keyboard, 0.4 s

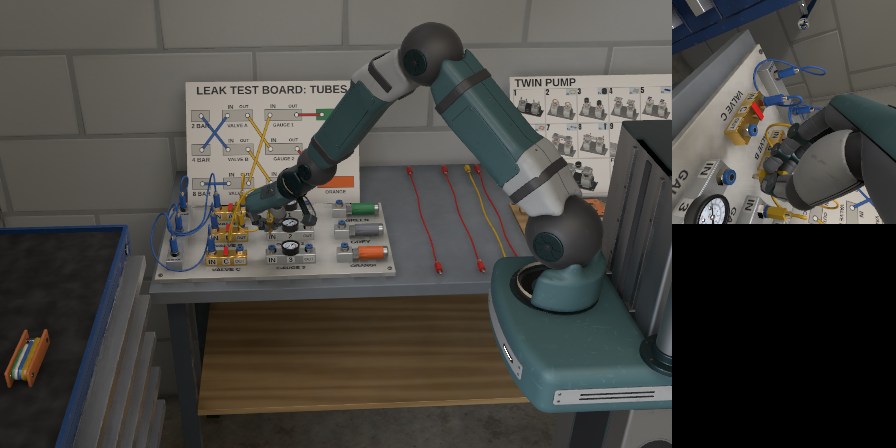R -137 886 1466, 5 88 48, -99 -1 11, 3, tips 16 36 124, 23 51 124, 6 57 126. Base. Camera 1797, 0 52 86, 100 0 0

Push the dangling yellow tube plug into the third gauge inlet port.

> f11 x3
